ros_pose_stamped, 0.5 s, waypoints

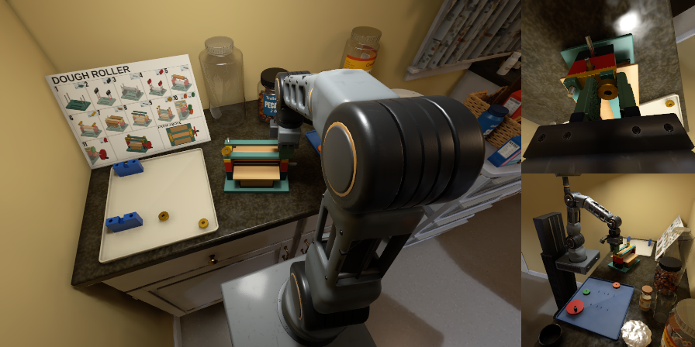R 419 -71 147, 0 0 -100, -93 36 0, 25. Base. Camera 12 142 602, 59 -20 -78, -32 -95 0
pose: {position: {x: 0.4193, y: -0.0707, z: 0.1468}, orientation: {x: -0.566, y: 0.824, z: -0.001, w: 0.000}}
gripper: {position: 0.0251}
base: {forward: 0.0000, left: 0.0000, turn_left: 0.000}

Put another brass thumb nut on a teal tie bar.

pose: {position: {x: 0.4202, y: -0.0710, z: 0.1458}, orientation: {x: -0.095, y: 0.995, z: -0.001, w: 0.000}}
gripper: {position: 0.0371}
base: {forward: 0.0001, left: 0.0000, turn_left: 0.000}
